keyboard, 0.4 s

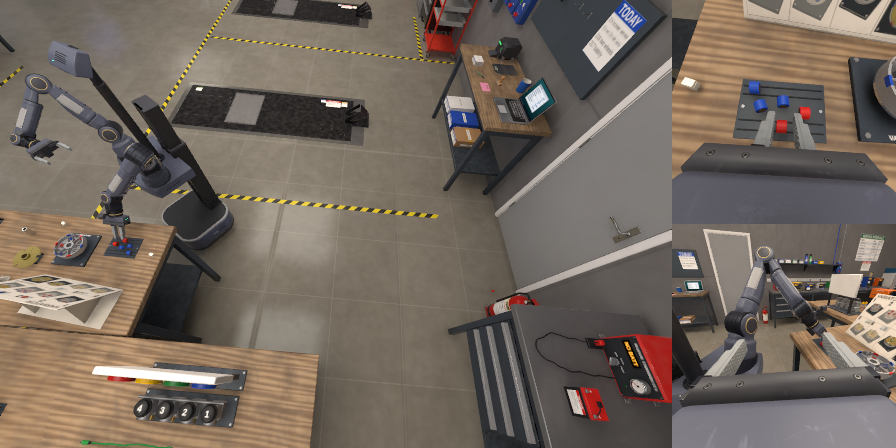R -1410 1095 980, 93 7 -36, -35 -9 -93, 110. L -1102 1319 621, -6 75 -66, -100 0 9, 25. Base. Camera 2279, 5 87 49, 100 -6 0

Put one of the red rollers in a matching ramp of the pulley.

L> d2 f16 s1 q2
